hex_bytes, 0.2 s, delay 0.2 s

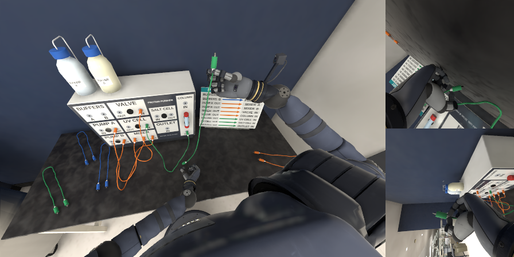R 47 179 344, -80 -50 -33, -55 38 75, 0, tips 17 36 107, 19 52 108, 7 44 65, -10 43 58, -22 41 53. L -39 731 298, -49 23 84, -79 -53 -31, 17, tips 17 -24 107, 17 -69 108, 7 -43 74, -10 -40 66, -21 -39 59. Base. Head -26 52. Camera 763, 0 78 62, 100 0 0

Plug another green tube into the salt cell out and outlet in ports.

800800800800800800FFF8008008008008008008008008008008008008008008007A67E8884800800800DA77FE81A7F48028127F3800800800800800800800800800800800800800800
